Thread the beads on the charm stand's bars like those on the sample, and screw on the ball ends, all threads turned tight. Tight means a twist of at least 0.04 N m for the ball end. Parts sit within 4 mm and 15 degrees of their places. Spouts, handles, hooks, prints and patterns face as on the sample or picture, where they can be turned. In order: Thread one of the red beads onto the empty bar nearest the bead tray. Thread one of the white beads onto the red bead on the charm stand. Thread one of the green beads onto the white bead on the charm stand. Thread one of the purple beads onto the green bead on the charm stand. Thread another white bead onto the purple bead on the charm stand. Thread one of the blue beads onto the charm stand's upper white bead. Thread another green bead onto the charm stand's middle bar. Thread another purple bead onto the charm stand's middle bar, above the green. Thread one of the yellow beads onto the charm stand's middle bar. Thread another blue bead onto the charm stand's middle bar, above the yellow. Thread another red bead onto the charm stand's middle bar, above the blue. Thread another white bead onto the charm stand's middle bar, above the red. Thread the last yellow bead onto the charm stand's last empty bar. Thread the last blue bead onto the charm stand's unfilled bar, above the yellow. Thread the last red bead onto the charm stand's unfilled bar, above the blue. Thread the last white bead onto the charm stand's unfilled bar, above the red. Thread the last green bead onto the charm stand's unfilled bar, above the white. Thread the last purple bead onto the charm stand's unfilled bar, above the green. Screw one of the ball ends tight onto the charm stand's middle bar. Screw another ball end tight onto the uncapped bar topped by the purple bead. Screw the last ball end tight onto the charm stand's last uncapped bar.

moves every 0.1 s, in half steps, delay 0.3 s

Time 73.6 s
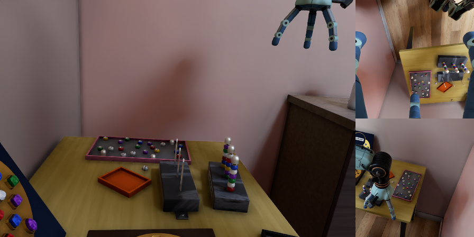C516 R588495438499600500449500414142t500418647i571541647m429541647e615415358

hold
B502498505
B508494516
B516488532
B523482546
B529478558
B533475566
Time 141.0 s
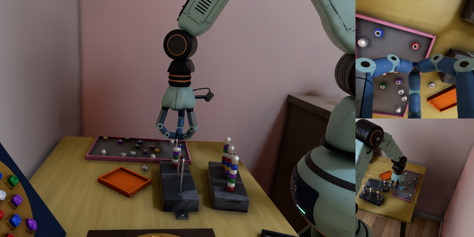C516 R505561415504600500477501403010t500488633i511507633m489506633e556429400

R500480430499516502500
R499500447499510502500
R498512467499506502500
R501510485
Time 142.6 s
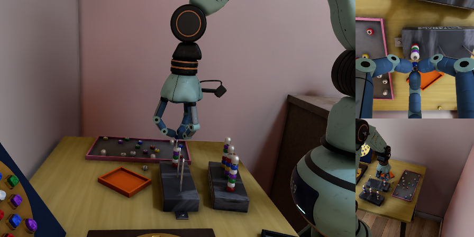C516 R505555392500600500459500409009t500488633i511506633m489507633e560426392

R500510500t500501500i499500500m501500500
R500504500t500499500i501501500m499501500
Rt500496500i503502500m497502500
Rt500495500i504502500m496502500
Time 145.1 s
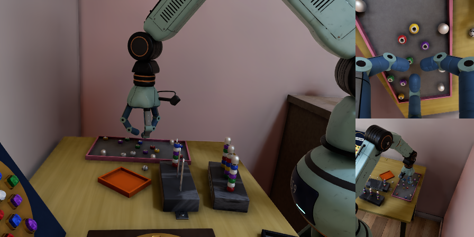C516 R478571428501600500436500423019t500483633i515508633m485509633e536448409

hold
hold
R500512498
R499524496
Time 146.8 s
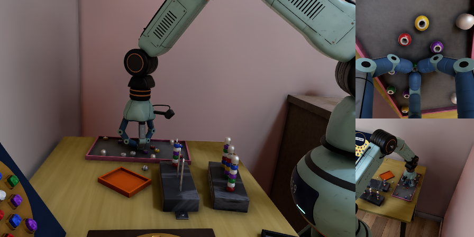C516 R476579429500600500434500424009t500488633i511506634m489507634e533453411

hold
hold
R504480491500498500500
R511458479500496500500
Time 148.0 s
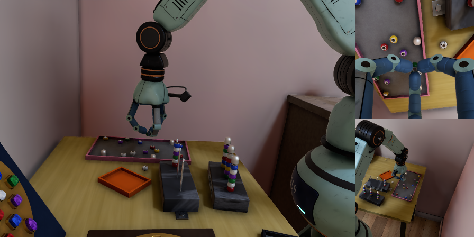C516 R488559410500600501444500417010t500488633i511506633m489507632e550433398

R553476413498486499500
R552492415500488498500
R538506435500490500500
R524514461498494500500
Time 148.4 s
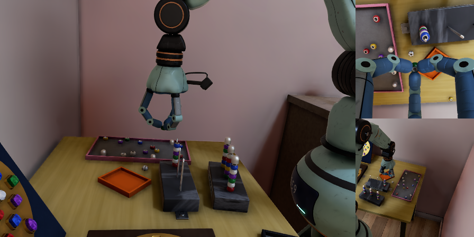C516 R499549391500600501453500412010t500488633i511506633m489507632e562425390

R510512483498498499500
hold
hold
hold
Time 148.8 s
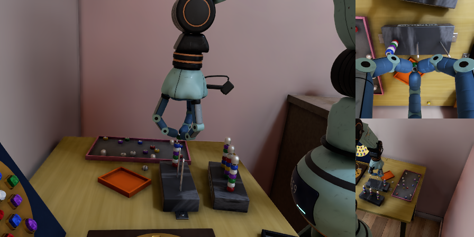C516 R507551379499600501459500409010t500488633i511506633m489507632e564424387

R502508500
R502516500
R500518500
R500518500
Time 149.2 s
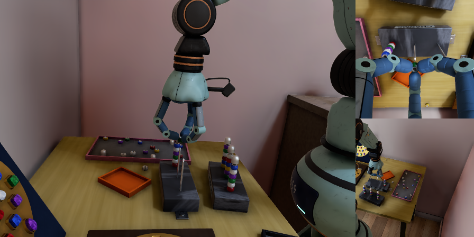C516 R507551379500600500459500409010t500488633i511506633m489507632e564424387

R500518502
R502524501
R500538500
R500554500
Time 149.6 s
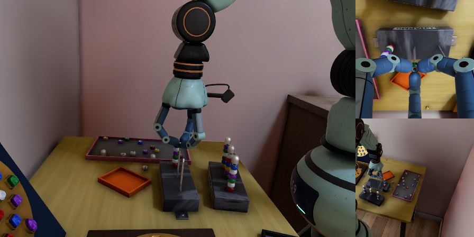C516 R507555379500600500459500409010t500488633i511506633m489507632e561426387

R500560500
R502554500
R502540500
R500524500t500501499i499499499m501499499
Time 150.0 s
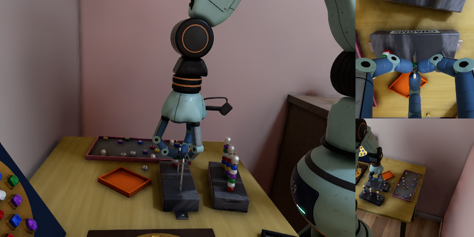C516 R507565379500600500459500409010t500488633i511506633m488507633e553431386

R500510500i499500500m501499500
Rt500499500i501501500m499501500
Rt500496500i503502500m497502500
Rt500495500i504502500m496502500
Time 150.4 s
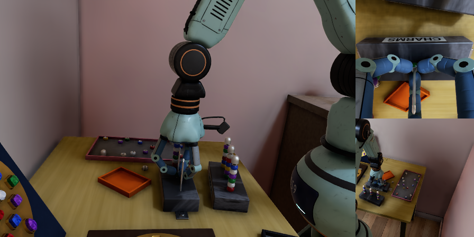C516 R507572379500600500459500409010t500488633i511506632m488507633e548434386

Ri504502500m497501500
hold
hold
hold
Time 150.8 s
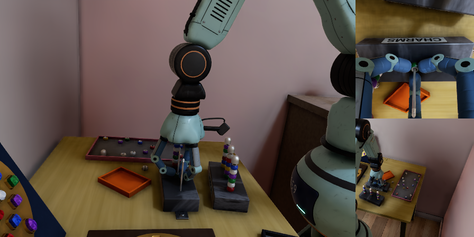C516 R507572379500600500459500409016t500484633i513508632m485509633e548434386

hold
R500478500
R500452500
R500428500
R499416502500498500500
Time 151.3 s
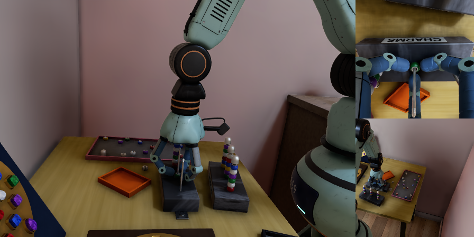C516 R507571379500600500459500409019t500483632i515509632m485509633e550433386

R496422507500496500500
R490442517500492498500
R475470541500482498500
R462492563500472500500
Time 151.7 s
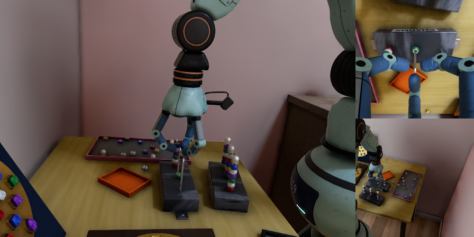C516 R507554380500600500460500408019t500483632i515509632m485509633e562425387

R456508574500466500500
R457516576500464500500
R456524574500464500500
R459532570502464500500
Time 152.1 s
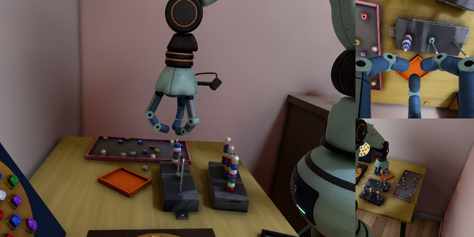C516 R500551392500600500478500402019t500483632i515509632m485509633e560426392

R461544567502464501500
R464554562500464502500
R467562559500464502500
R468566555500466500500
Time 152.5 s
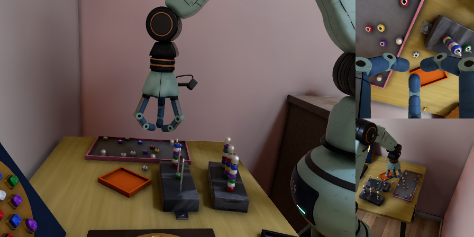C516 R491558407500600500505500400019t500483632i515509632m485508633e550433398

R477556541500474500500
R485540524502484501500
R495520512502492501500
R499506502
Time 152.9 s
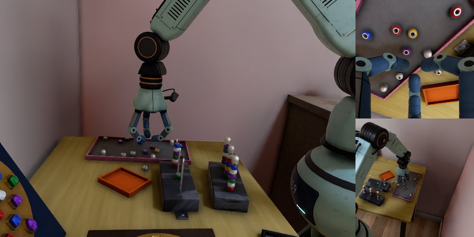C516 R484571419501600499529499404019t500483632i515509632m485508633e539444405

hold
hold
R500512500
R500524500
R500526500
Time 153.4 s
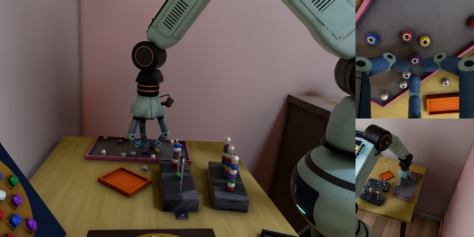C516 R483574421500600500533500406019t500483632i515509632m485508633e537446406

R502520500
R502512500
hold
hold
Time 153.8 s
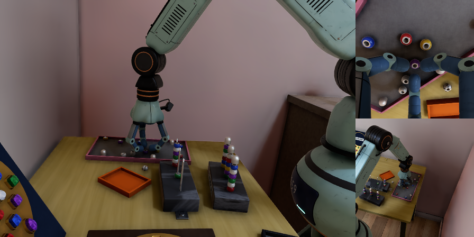C516 R483578421500600500533500406019t500483632i515509632m485508633e535449406

Rt500505500i496497500m505498500
hold
Rt500505500m505498500
Rt500504500i496498500m505497500
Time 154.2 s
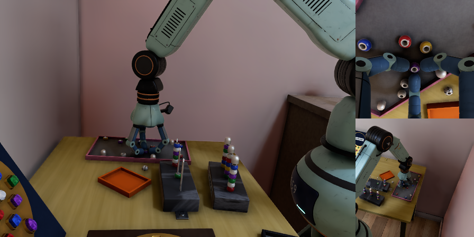C516 R483579421500600500533500406018t500484632i515509632m485508633e535449406

Rt500499500i496498500m502498500
Rt500500499i498499499m502498498
Rt500501499i498499498
Rt500502499
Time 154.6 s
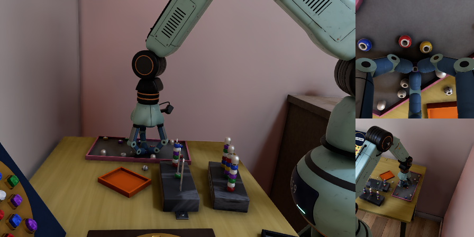C516 R483579421500600500533500406009t500488633i511506634m489507634e535449406

hold
hold
R503480495500504502500
R507456486500508502500
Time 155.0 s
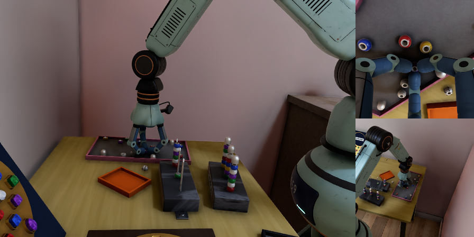C516 R483579421500600500533500406010t500487633i511506633m489506633e535449406

R517436469500520500500
R526426455500530500500
R530424447500534500500
R533428443500536498500
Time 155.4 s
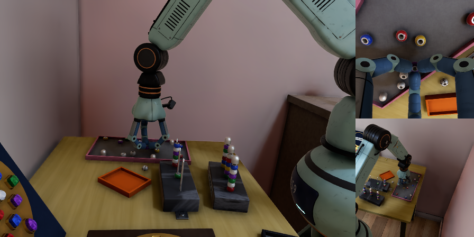C516 R485571417500600500525501403010t500487633i511506633m489506633e540443404

R534438438500536498500
R535446434498536500500
R539458431498536500500
R544470426500536498500
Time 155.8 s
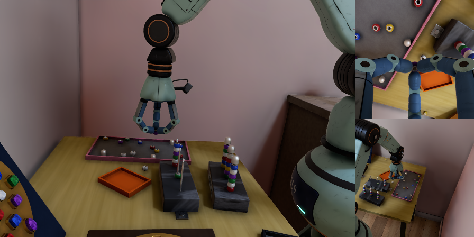C516 R492555405500600501499501400010t500487633i511506633m489506633e553431396

R544486419500536498500m502500499
R545498421498534500500
R535508440498526500500
R522514464500516498500
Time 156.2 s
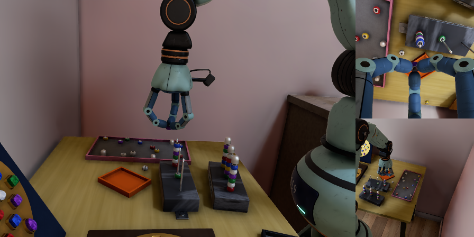C516 R502549388500600501472501404010t500487633i511506633m489506633e563425390

R508512484
hold
R500500500498500500500
R500500500
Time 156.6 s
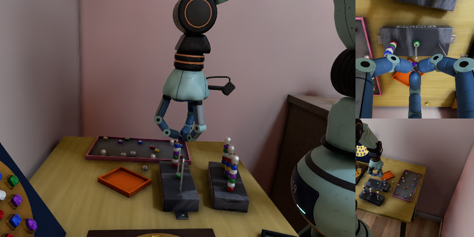C516 R507551379500600501459501409010t500487633i511506633m489507633e564424387

hold
R500502500
R500510500
R500518502
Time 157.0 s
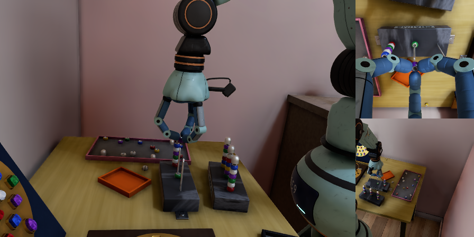C516 R507551379500600500459500409010t500487633i511506633m489507633e564424388

R500520500
R500520500
R500528500
R500538500
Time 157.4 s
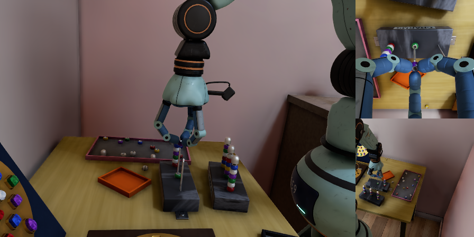C516 R507554379500600500459500409010t500487633i511506633m489507633e562425387

R502552500
R500560500
R500548500
R500530500t500501499i499499499m501499499
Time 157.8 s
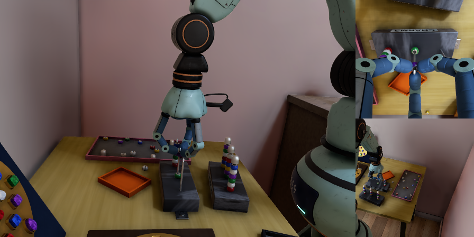C516 R507562379500600500459500409010t500487633i511506633m489507633e556429387

R500514500m501500500
Rt500499500i501501500m499501500
Rt500496500i503502500m497502500
Rt500495500i504502500m496502500
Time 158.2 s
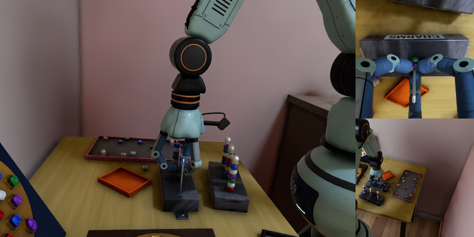C516 R507570379500600500459500409010t500487633i511506632m489507633e550433386

hold
Ri502501500
Ri501501500
hold
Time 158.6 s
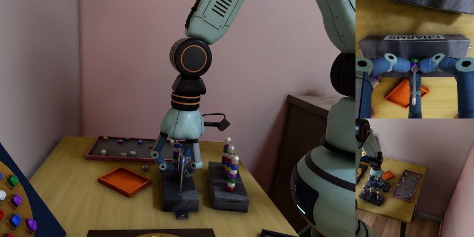C516 R507570379500600500459500409017t500483633i514508632m486509633e550433386

Rm500499499
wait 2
R500478500
R500452500
R502426500
R500416502
R494432518
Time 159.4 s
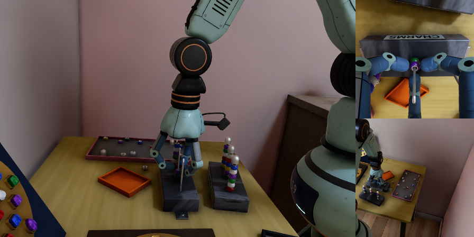C516 R507567379500600500459500409019t500482632i515509632m485508632e554430386

R486460536
R476486563500502498500
R468502588
R466518597
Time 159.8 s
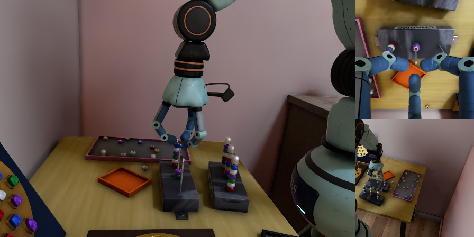C516 R506551381499600500459500409019t500482632i515509632m485508632e564424389

R466530597502502500500
R469546592
R471558585
R472568579502502501500
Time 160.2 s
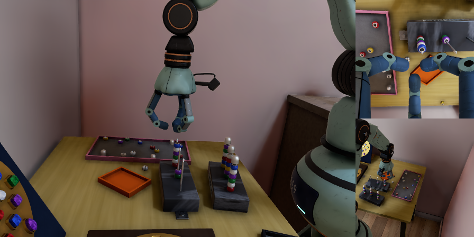C516 R499553400500600499458499409019t500482632i515509632m485508632e557428396

R476572570
R483562549
R489544530
R495524514
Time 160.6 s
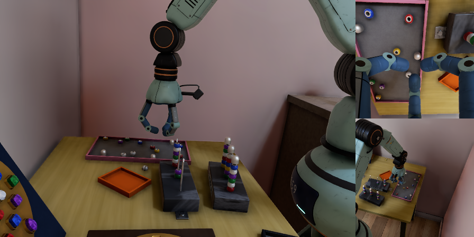C516 R493566419500600500457500410019t500482632i515509632m485508632e545438405

hold
hold
hold
R502512500
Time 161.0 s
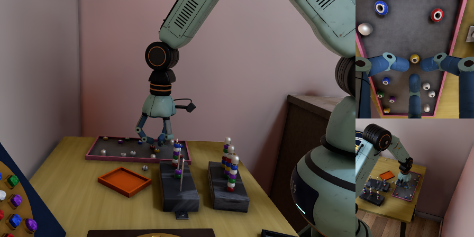C516 R491574424500600500457500410019t500482632i515509632m485508632e541443408

R502524500
R500526500
R500520500
R500512500498502500500
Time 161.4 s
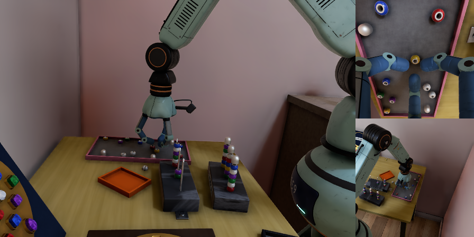C516 R491575424500600501457500410019t500482632i515509632m485508632e540444408

hold
R500500500500500500500
Rt500505500i496498500m504498500
hold
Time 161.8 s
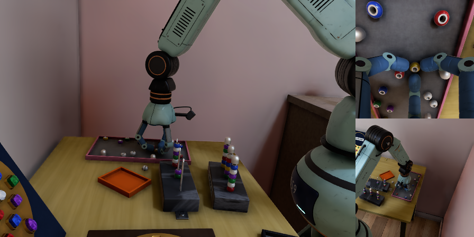C516 R491579424500600500456500410019t500482632i515509632m485508632e538446409

Rt500505500i496498500
Rt500504500i496497500m504498500
Rt500504500i496497500m504498500
Rt500500499i499499499m501499499
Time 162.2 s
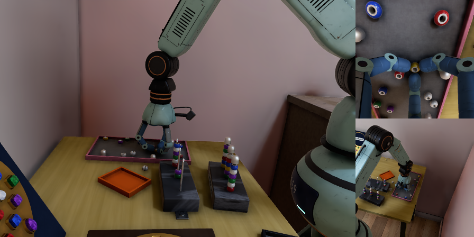C516 R491579424500600500456500410012t500486632i512507633m488507632e538446409

Ri498499498m502499498
Rt500501498
Rt500501499
Rm501499499
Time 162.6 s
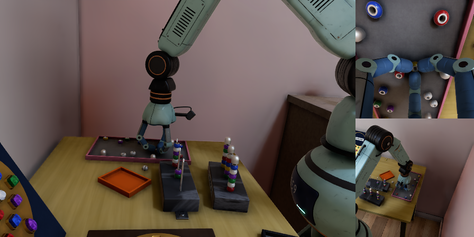C516 R491579424500600500456500410009t500487633i511506633m489506633e538446409

hold
R502496500
R503482495
R503462487
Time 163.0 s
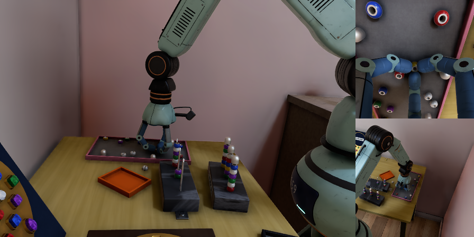C516 R491579424500600500456500410010t500487632i511506633m489506633e538446409

R509442469
R517428453500498500500
R521426441
R523428435
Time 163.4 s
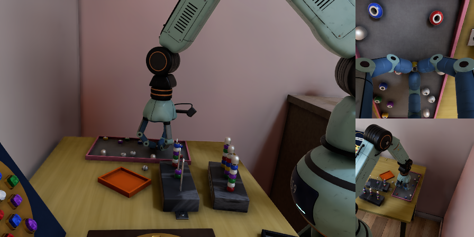C516 R492573422500600500456500410010t500487632i511506633m489506633e543440406

R522434431
R525442426500498498500
R528454419
R530470412
